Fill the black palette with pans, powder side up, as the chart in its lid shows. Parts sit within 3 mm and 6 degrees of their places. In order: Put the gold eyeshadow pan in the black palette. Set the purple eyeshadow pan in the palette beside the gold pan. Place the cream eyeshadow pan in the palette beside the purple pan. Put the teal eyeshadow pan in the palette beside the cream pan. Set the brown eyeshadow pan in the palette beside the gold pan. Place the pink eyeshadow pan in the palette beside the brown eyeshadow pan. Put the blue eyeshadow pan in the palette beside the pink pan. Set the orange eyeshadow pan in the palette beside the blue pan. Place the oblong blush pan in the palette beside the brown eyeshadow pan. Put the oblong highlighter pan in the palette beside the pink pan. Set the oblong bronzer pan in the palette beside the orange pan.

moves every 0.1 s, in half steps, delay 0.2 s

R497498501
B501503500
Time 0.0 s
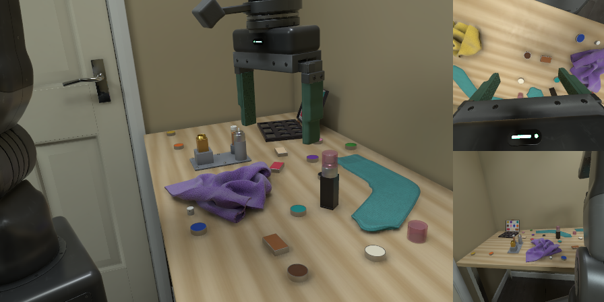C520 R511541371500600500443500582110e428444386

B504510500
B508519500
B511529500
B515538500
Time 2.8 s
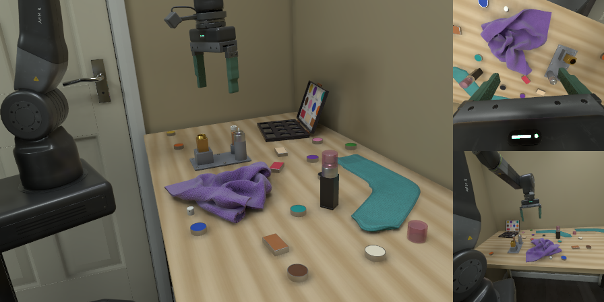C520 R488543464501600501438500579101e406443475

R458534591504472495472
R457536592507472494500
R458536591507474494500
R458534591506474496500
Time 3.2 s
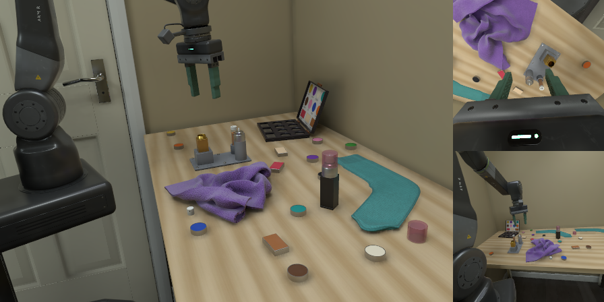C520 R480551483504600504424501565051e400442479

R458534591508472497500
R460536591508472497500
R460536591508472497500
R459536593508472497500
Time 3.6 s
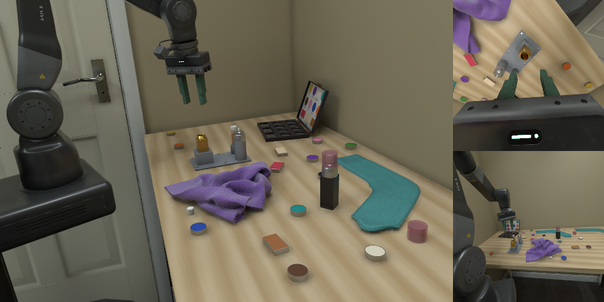C520 R471559504506599510412501548042e397442482

R457536592508472497500
R458536591507472499500
R458536591509472500500
R460536591509472500500
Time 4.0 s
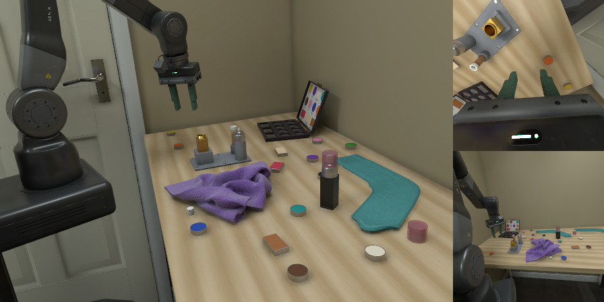C520 R462567524505599515404501528042e398443488

R460536591509472500500
R460536591509472500500
R460538591508474502500
R460538591508474502500
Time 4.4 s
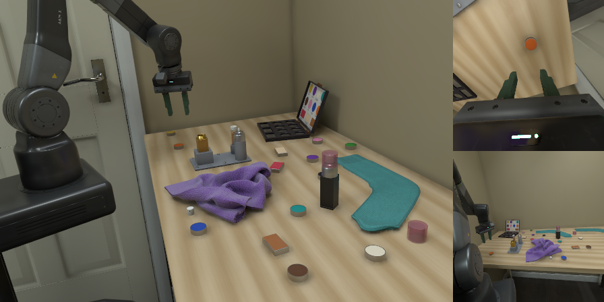C520 R453575545502598522400500506042e402445499

R462540590508474502500
R463542584508474502500
R467542575508478502500
R477536553506486501500
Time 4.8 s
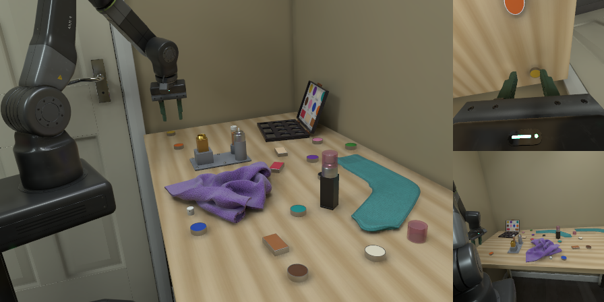C520 R444584565496596526401500486042e405451513

R490528531
R497516512502498501500
hold
hold
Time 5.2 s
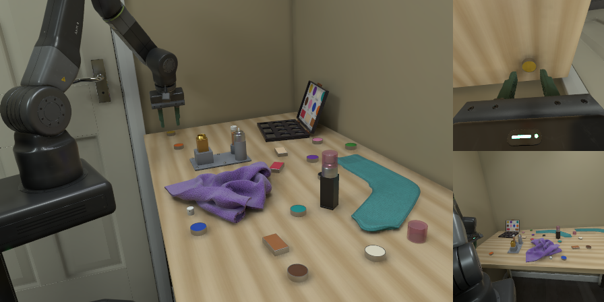C520 R440592575494596529403500477042e407456524

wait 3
R499498497
R499496497
hold
R499498497
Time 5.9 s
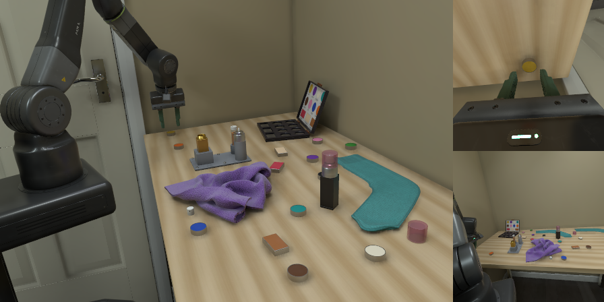C520 R440592575493595529403500477042e408457524

hold
hold
R498518499500498500500
R496534500
R496532503
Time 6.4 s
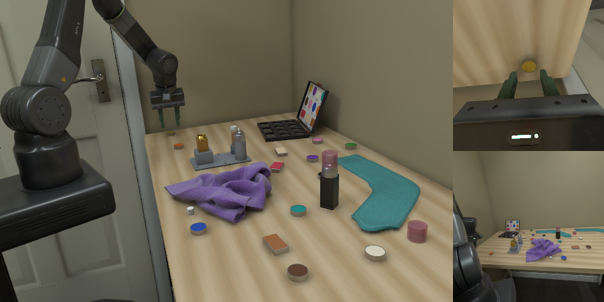C520 R440592575493595529403500477042e408457524

R496520503
R499508502
R498502499
hold
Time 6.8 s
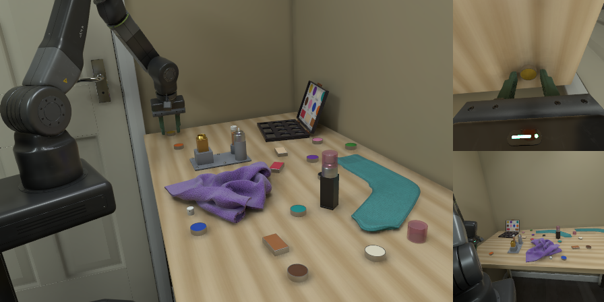C520 R440599576493596529403500476042e410460529

hold
R499498497500500500486
hold
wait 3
R501498498500500500496
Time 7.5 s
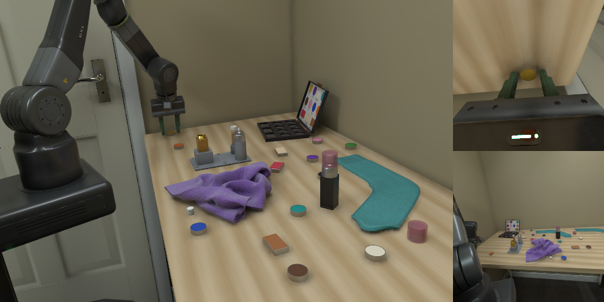C520 R439599576493596529403500476032e410460529

hold
R503488495
R509474491500504500500
R527460489500512500500
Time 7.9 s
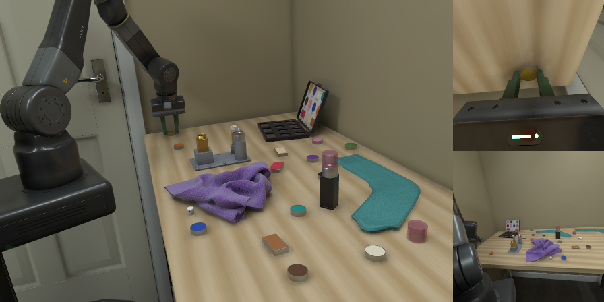C520 R440598576493596529403500476030e410460529

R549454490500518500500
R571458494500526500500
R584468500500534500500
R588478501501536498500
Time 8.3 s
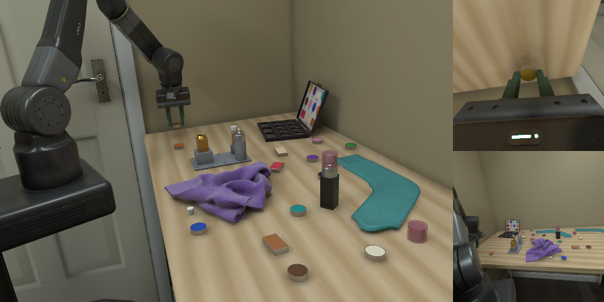C520 R448590574496596529401500487030e410457523

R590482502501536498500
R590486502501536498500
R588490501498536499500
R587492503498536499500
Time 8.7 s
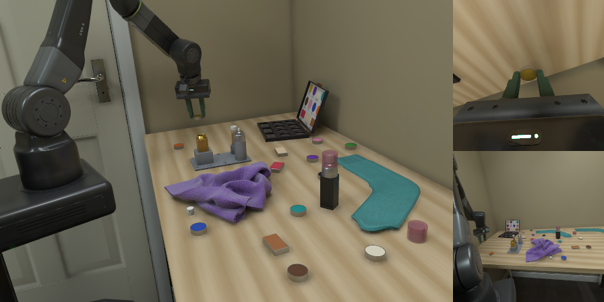C520 R468585574504595530401500514030e416458521

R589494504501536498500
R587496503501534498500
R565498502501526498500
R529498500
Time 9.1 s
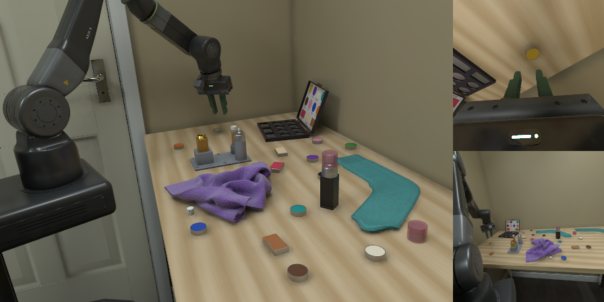C520 R488584575512596527409500541027e424462523

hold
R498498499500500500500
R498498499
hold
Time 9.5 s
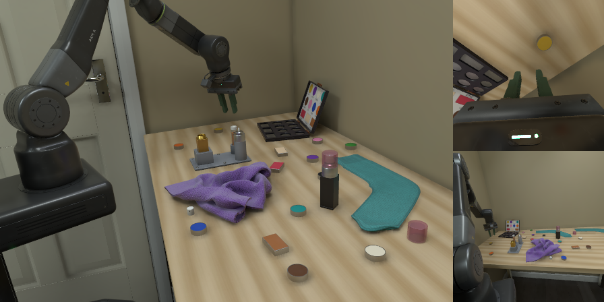C520 R494584575514596526412500548027e427465524

R498498499500500500515
R493502497499510502500
R486504493497520501500
R479504493496526500500
R476504491495532502500
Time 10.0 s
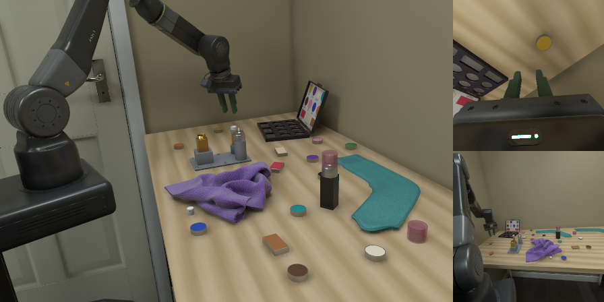C520 R494584575514596525414499551027e427465524

R476506491496534505500
R476506491496534505500
R476506491496534505500
R475506493496534505500
